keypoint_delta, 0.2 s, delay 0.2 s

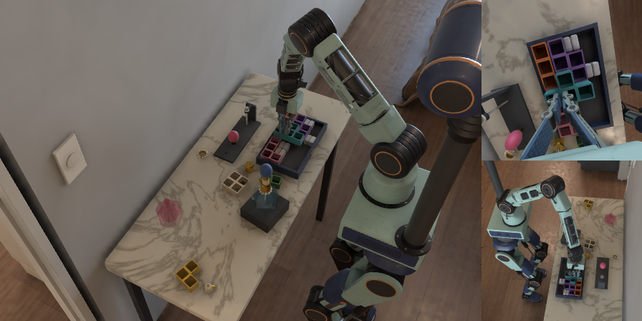R 130 1324 1236, 0 100 0, 88 0 -47, 6. Base. Camera 1395, -1 77 64, 100 2 0

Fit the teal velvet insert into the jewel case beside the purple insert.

R500518501504501498494501503 B500500500
